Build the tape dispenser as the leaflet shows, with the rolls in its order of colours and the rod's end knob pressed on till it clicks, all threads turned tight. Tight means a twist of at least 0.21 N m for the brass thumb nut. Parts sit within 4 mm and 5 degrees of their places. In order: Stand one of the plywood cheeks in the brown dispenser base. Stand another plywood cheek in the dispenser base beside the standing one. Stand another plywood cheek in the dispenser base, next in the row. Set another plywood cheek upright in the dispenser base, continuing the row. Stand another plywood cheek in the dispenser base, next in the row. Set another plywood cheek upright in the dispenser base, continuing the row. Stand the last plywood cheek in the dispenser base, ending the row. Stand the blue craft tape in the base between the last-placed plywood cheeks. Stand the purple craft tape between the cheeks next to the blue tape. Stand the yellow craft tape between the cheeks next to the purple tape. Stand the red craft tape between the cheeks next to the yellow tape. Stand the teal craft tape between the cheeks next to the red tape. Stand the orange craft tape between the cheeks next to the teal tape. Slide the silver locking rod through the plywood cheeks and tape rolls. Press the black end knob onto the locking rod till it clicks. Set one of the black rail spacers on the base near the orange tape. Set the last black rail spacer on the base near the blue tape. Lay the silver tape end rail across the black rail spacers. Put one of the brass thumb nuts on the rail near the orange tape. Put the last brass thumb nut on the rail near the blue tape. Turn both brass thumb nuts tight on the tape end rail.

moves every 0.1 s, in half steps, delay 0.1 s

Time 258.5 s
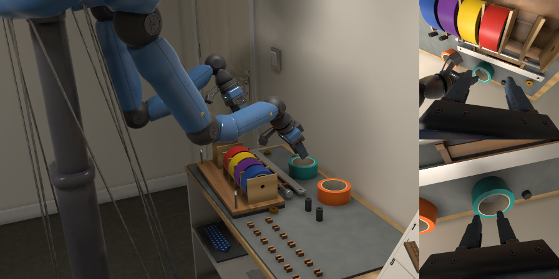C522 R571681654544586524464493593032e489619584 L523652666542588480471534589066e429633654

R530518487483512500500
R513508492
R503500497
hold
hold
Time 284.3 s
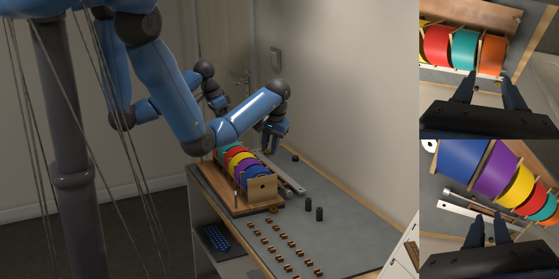C522 R538667635487596525411477541022e484625572 L505661681529595506469503595052e418633650

R513518481492464504500
R513518481492464504500
R513520481492464504500
R516524480492464504500
R516526480492464504500 L500500500
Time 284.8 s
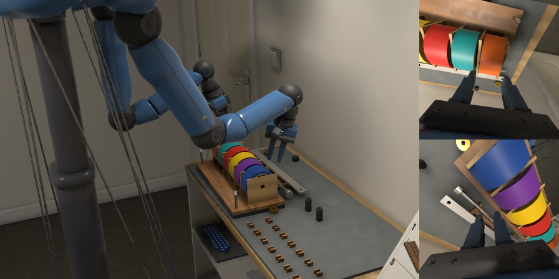C522 R542673630477597512404476510022e492621576 L505661681529595506469503595052e418633650

R514532479493464502500
R513540481493464502500
R516546480493464502500
R515548482492466504500
R514542486493472502500
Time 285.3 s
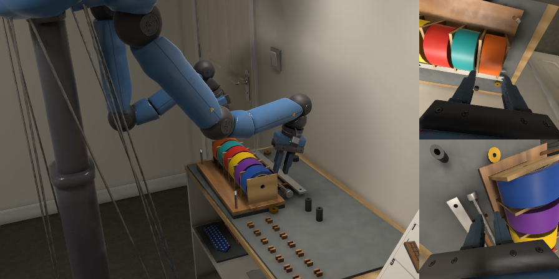C522 R546683625472596496406472478022e499615581 L505661681529595506469503595052e418633650

R510530491496478501500
R505516493
hold
hold
hold
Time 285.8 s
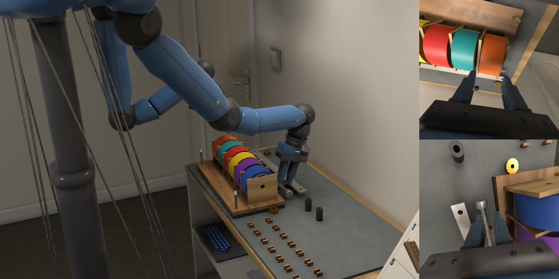C522 R548689623472595490410470467022e501613583 L505661681529595506469503595052e418633650

R500518500
R500538500
R502544501
R502540501
R500522500
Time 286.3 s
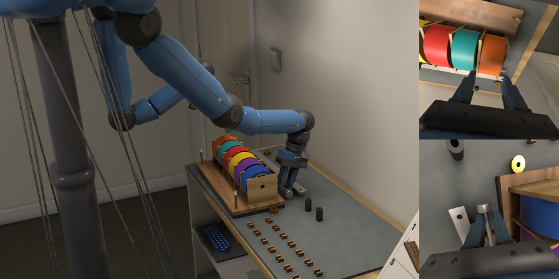C522 R548697623472595490410470467022e505609586 L505661681529595506469503595052e418633650

hold
hold
R500498500500500500478
hold
hold
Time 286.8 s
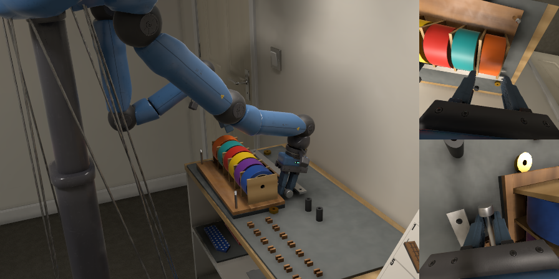C522 R548698623472595490410470468022e506608586 L505661681529595506469503595052e418633650

hold
hold
hold
R501496498
R505478498
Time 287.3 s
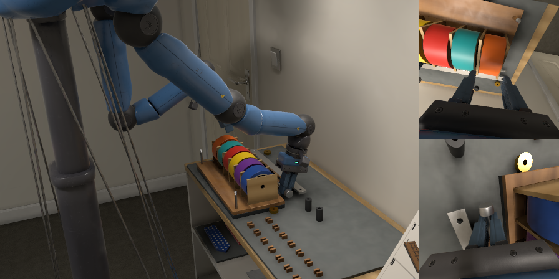C522 R548698623472595490410470468011e505609586 L505661681529595506469503595052e418633650

R512458491501500498500
R513452464501502496500
R512456432501506496500
R513462411503508497500
R514468403504506495500
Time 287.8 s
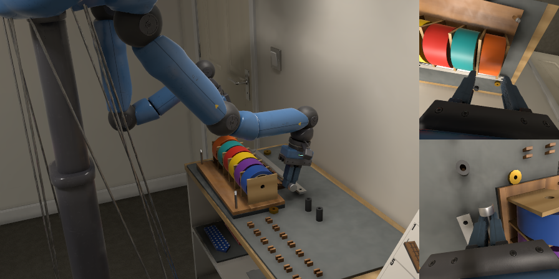C522 R551688613475596491408473470011e498619574 L505661681529595506469503595052e418633650

R513480398503506492500
R514488397501508492500
R512494396500508494500
R512498396500506494500
R512500396501506492500
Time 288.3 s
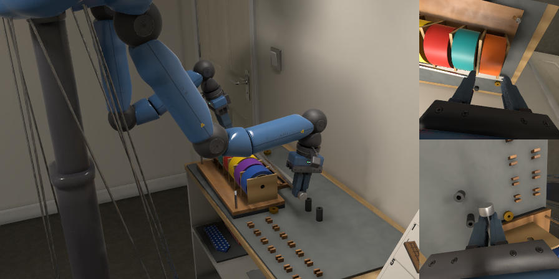C522 R554684587480598495405480475011e491625563 L505661681529595506469503595052e418633650

R512500396503506492500
R510500397503506492500
R510500395501506492500
R510500395502506490500
R508500396502506490500
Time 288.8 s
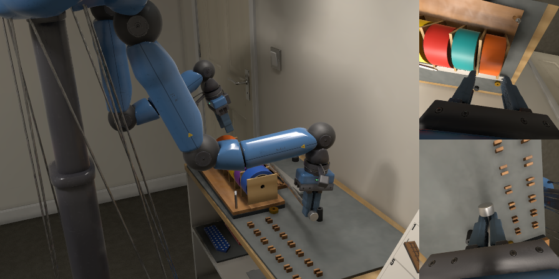C522 R558684556488599498403488481011e484628550 L505661680529595506469503595052e418633650

R505498398501506492500
R502498394501506492500
R502498394501506492500
R500500400502504490500
R498500416502496488500
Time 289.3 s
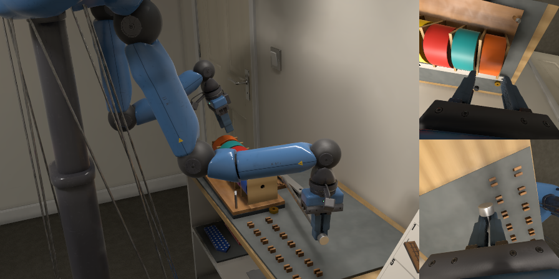C522 R559684527496600499401496486011e482629543 L505661681529595506469503595052e418633650

R497500439502488488500
R494498470503480486500
R491498495503476486500
R491498514503482491500
R491498520
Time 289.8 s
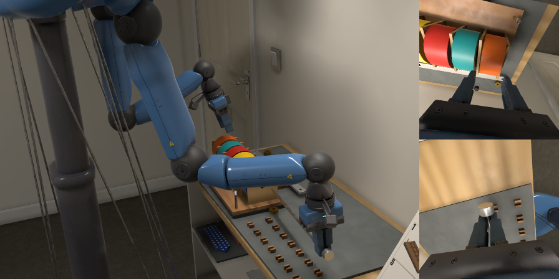C522 R557684516508600502404508472011e478630541 L505661680529595506469503595052e418633650

R495498515503498499500
hold
R499500502
hold
hold
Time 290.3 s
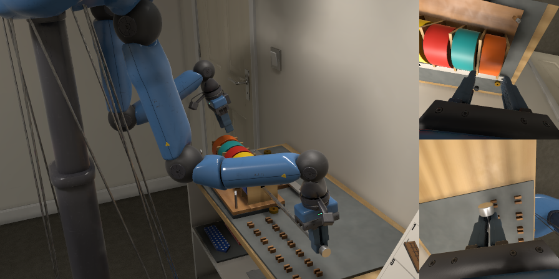C522 R556684519510599503405510469011e475631542 L505661681529595506469503595052e418633650

hold
R499498502
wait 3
R499498504
R497498508
R496498511
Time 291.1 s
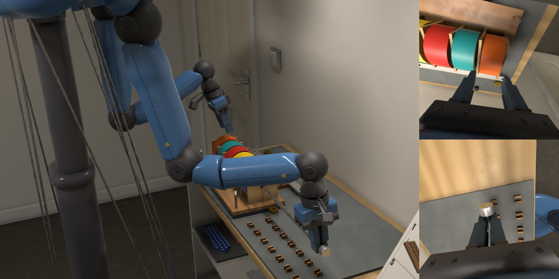C522 R556684519510599503405510469011e475631543 L505661680529595506469503595052e418633650

R496500511
R496500511
R496498511
R497496509
R498496506
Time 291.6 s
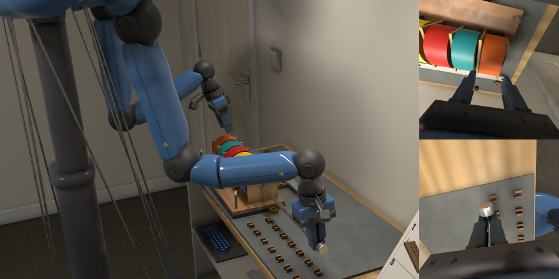C522 R555684522510599503405510469011e473631544 L505661681529595506469503595052e418633650

R497496501
R496498501
R496502501
R497504503
R499502504
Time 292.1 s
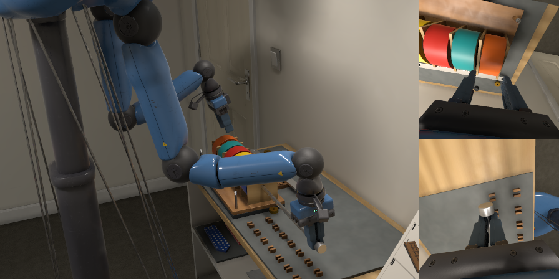C522 R554684523510599503405510469011e472631544 L505661681529595506469503595052e418633650

R503502503
R503500503
R503498503
R503496503
R501494503
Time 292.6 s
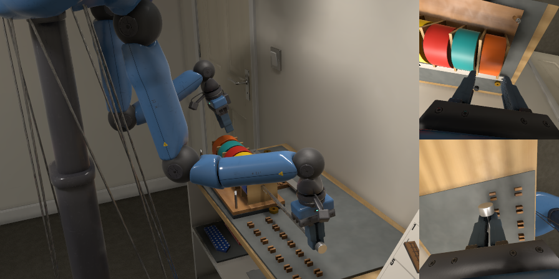C522 R555684524509599503405510469011e473631544 L505661681529595506469503595052e418633650

R498494506
R495498509
R493500508
R494500506
hold
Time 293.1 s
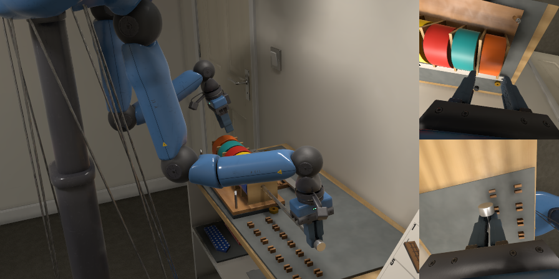C522 R554684526510599503405510469011e472632545 L505661681529595506469503595052e418633650

hold
hold
R494498517500500500507
R487498536498500499500
R482498555
R478498566
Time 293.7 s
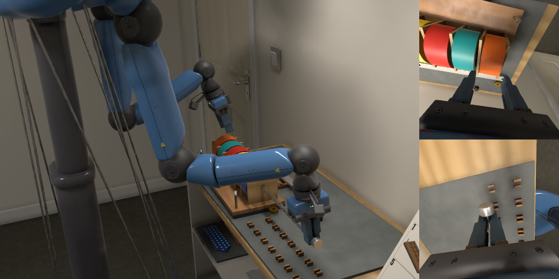C522 R552684531510599503405510469011e468632547 L505661680529595506469503595052e418633650

R476500572
R476502572
R477500570
R477500570
R476500572
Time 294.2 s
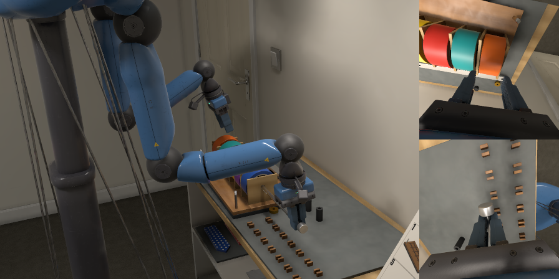C522 R546684550510599502405510469011e460633549 L505661681529595506469503595052e418633650

R476498572
R476498572
R476500572
R477500570
R477498570
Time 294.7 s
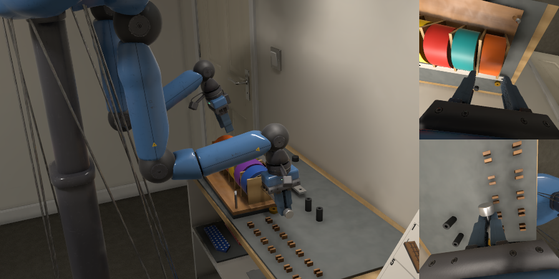C522 R540684568510599501405510469011e457633550 L505661681529595506469503595052e418633650

R476498572
R476498572
R477498570
R477498570
R479500563
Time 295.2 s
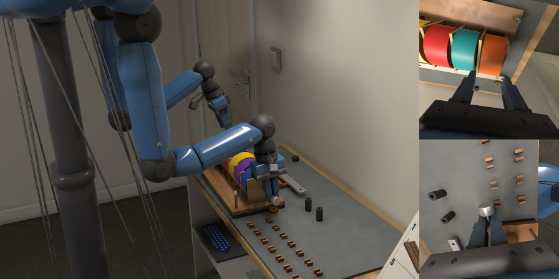C522 R534684588510599501405510469011e457633550 L505661681529595506469503595052e418633650

R485500548
R490498526
R497498509
hold
hold
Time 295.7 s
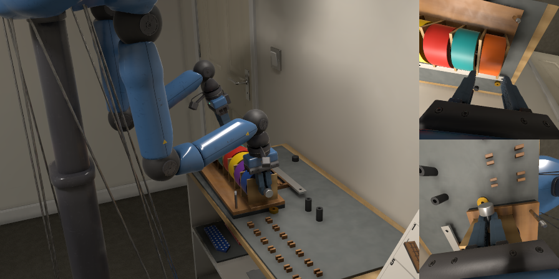C522 R530684598510599502405510469011e459633552 L505661681529595506469503595052e418633650

hold
hold
R500498500502500501510 L504500501500500500485
R500500500500500500507 L524508504501500498500
L549518507502500494500
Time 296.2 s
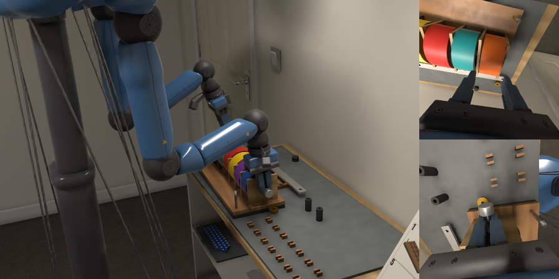C522 R530684598510599502405510469011e459633552 L506661681529595506469503595052e419633651

L572528511503500491500
L590534516507500488500
L598538516507500488500
R500496500 L598538516505500487500
R501476496 L598536516505500487500
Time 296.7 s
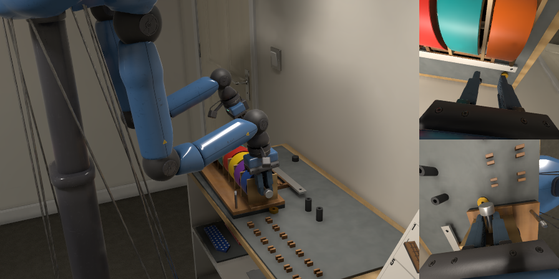C522 R530684598510599502405510469018e459633552 L528670684538592510469502595037e433632655

R502458494 L598536518507500486500
R500452494 L596540518507500486500
R500458494 L595544515505500487500
R501476496 L593548514505500487500
R501492498 L586550514507500488500
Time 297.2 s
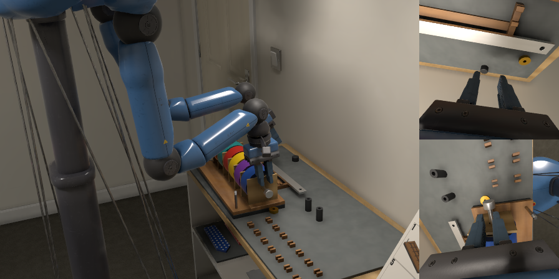C522 R531674597510599502405510469018e460633553 L554681689548586515469501595037e451627659

L568542512505500491500
L548530509503500492500
L524516504
hold
hold
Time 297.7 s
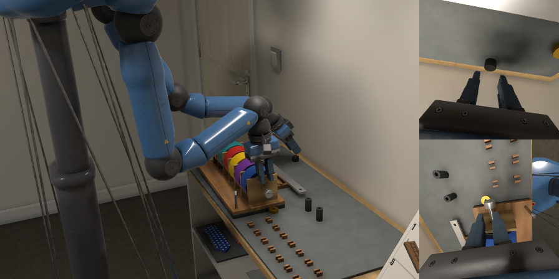C522 R531674597510599502405510469018e460633553 L568690691553583518469500595037e462622662

hold
R508490477498500506489 L500518500
R514486454498500512500 L502536501
R518510445498500512500 L502540501
R517540449498500512500 L502534501500500500463
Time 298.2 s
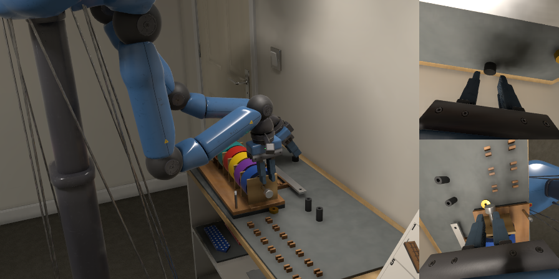C522 R533672591505600501405505469018e462633553 L568695691554583517469500595037e464620662

R510556467 L500518500
R502556490499500502500 L500504500
R493534512
R490510528
R490500535
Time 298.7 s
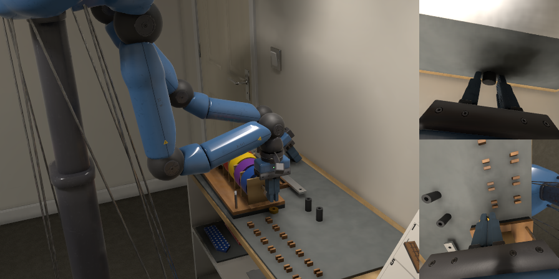C522 R534684586500600500405500469005e462633552 L568699691553583518469500595026e465619663

R489500536 L500496500
R490500535 L498474499
R490498528 L494446500496500499500
R492498516 L480422501487500495500
L465408502479500493500
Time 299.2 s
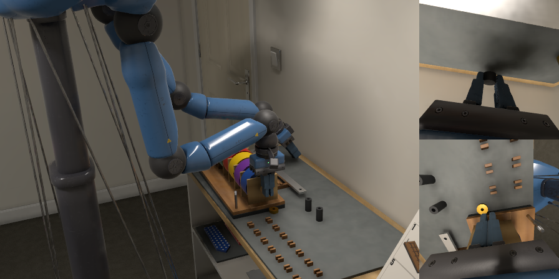C522 R531684595500600500405500469005e463633554 L568691691554583516469502595025e459623662

L454408504474500490500
L449418505467500490500
L447440504465500490500
L445462504465500490500
L445482506464500489500
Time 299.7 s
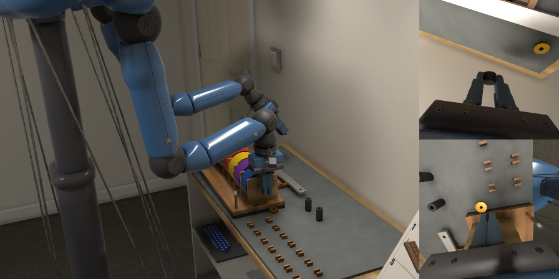C522 R531684596500600500405500469005e463633554 L556671692561579496470528591025e447628663

L445490506464500487500
L442494507466500488500
L442496507465500490500
L445496506464500489500
L445496506465500490500
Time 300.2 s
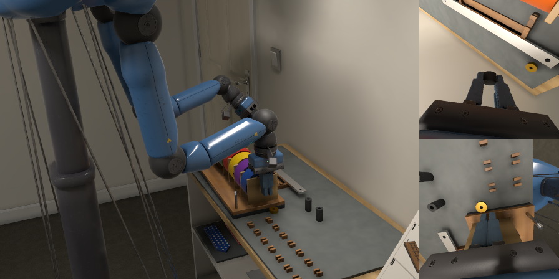C522 R531684596500600500405500469005e463633554 L539667694570565469475562574025e434631663

L444496507465502490500
L444494507466502488500
L442494507466500488500
L444494507465500490500
L444494507465500490500
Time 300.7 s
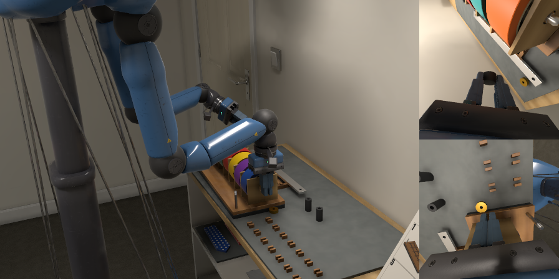C522 R531684596500600500405500469005e463633554 L523666696575544451484585550025e428632663

L443496509465500490500
L443504509464500489500
L443516509465500490500
L443532509465500490500
L445548510468502488500
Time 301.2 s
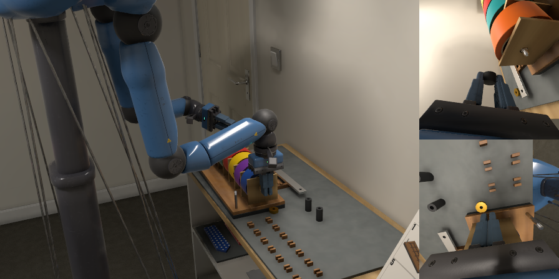C522 R531684596500600500405500469005e463633554 L507668699579517441493598519025e427631667

L457554501474502490500
L472552490481500495500
L489542477490500498500
L502530471496500501500
L506516479
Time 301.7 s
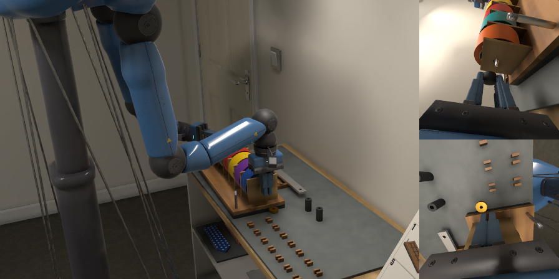C522 R531684596500600500405500469005e463633554 L499680697579500439500600500025e429629675

L503506491
hold
hold
hold
L501498496
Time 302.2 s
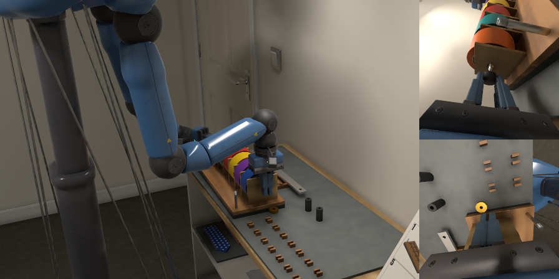C522 R531684596500600500405500469005e463633554 L500682695579500439500600500025e429629675

L503498491502498501500
L504498489
L504498489
L503500491
L503500491
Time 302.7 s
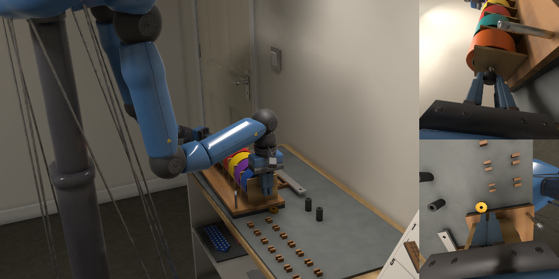C522 R531684596500600500405500469005e463633554 L501681693580501440499600501025e428630672

L503500491
L504500489
hold
hold
hold
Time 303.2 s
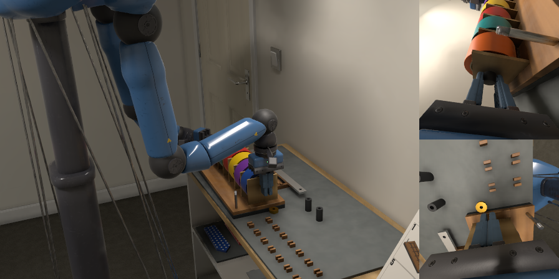C522 R531684596500600500405500469005e463633554 L502682690580501440499600501025e428631670

hold
R499500504 L501498496
R498500506 L503498492
R497500508 L502500488
R497500509 L503502486
L504502484
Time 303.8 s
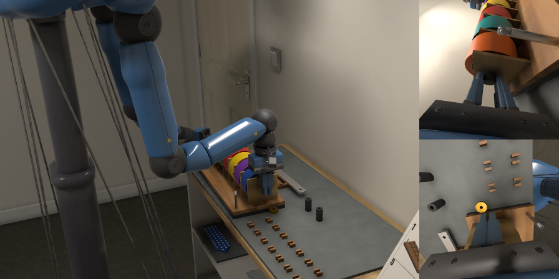C522 R531684596500600499405500469005e463633554 L502681690580501440499600501025e427631669

R496500511 L504502482
hold
hold
L504504478
R497500514 L503504475
L503504475
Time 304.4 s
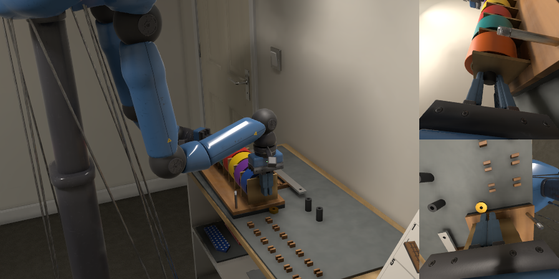C522 R531684595500600499405500470005e463633554 L502681690581501441500600501025e427631668

R496502518 L505504474498504499500
hold
L506504472
hold
L505502474
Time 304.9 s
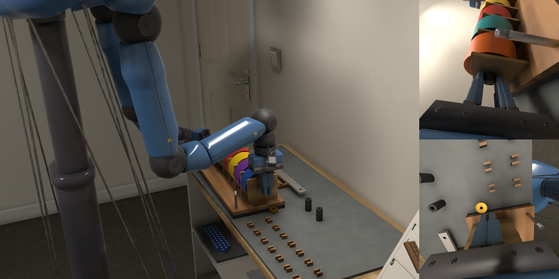C522 R531684596501600498405500470005e463633554 L502682690581501442500600501025e427631668

R497502514 L504502482
R497500508 L502502488
R499500504 L502500494
R500500500 L500498500
hold
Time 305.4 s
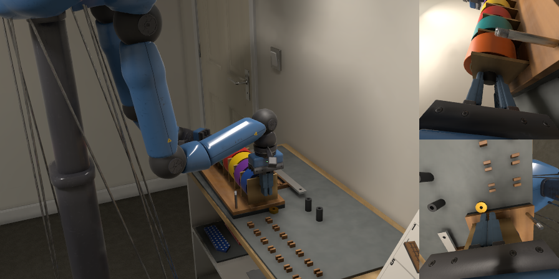C522 R531684596500600500405500469005e463633554 L502682690580501440500600501025e428631669

hold
hold
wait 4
R501500498
hold
L499498502498502499500
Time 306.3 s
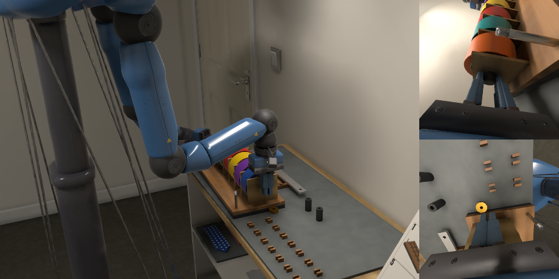C522 R531684595500600500405500469005e463633554 L502682690580501440500600501025e428631669

hold
R499490497 L498500499500500500510
R502476490
R504454489
R503430492501500496500 L500498500
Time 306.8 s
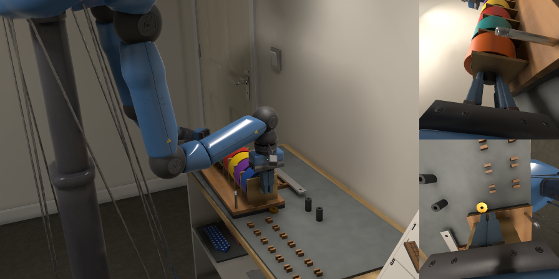C522 R532679594500600500405500469005e463633554 L502682690580501440500600501031e428631670

R503426499502500494500
R502444501505500493500
R502466501504500495500 L495498513
L487494536
L487472542
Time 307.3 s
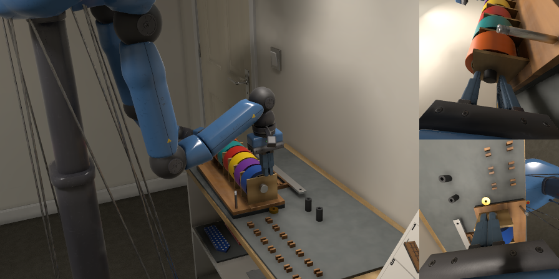C522 R532666594505600503405506469005e464633554 L500681694580500440500600500035e428630673

R499500502 L492436527
L497418508
L499422497
L499442497
L501472498
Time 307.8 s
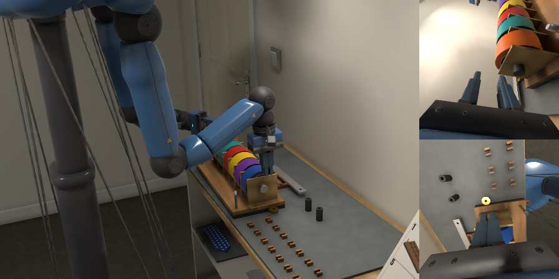C522 R532666594505600503405505469005e464633554 L499663697580501440499600501035e424632664

L500494500
hold
hold
hold
R501500498 L501500498
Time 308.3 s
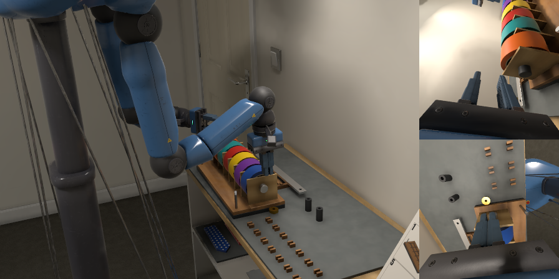C522 R532666594505600503405505469005e464633554 L499663697580500440500600500035e424632664

R501510498e498510499 L501510498e500510500
R500526500e498526499 L500524500e500526500
R500534500e498536499 L499534502e500536500
R499530502e500534500 L499532502e500534500
R500518500e500522500 L500518500e500522500
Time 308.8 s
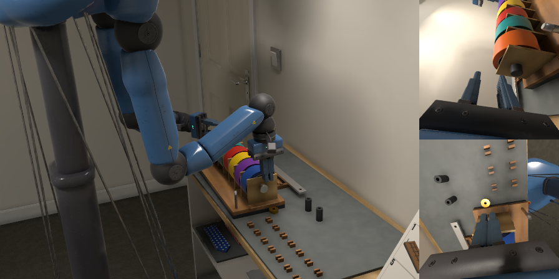C522 R532672594505600503405505469005e464639554 L499669697580500440500600500035e424638664

hold
hold
hold
hold
R500500500500502500500 L501498498
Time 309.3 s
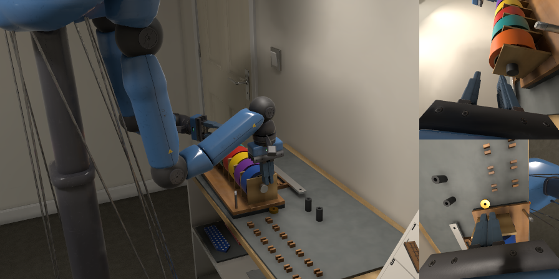C522 R532673594505600503405505469005e464640554 L499670697580500440500600501035e424639664

R505496493503508499500 L508478490504500501500
R510492484506518500500 L514454478509502505500
R515490476509526503500 L523432461514502507500
R520486469511530504500 L531420450518502509500
R520484467512532502500 L540428436524504511500
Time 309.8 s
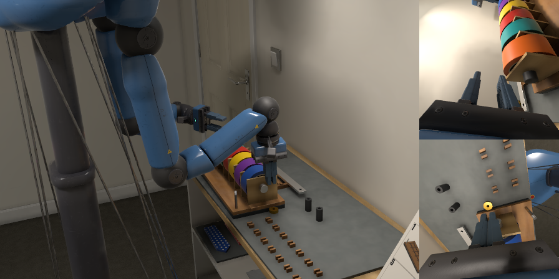C522 R535671589504600509401505487005e464640553 L504656690579511439494599511035e421640655

R520486469512534502500 L546446425529504513500
R521486471512534502500 L551474418531504513500
R521484471510534502500 L554494415532506516500
R521486471510534502500 L557504414532506516500
R522486470511534504500 L554508415533504514500
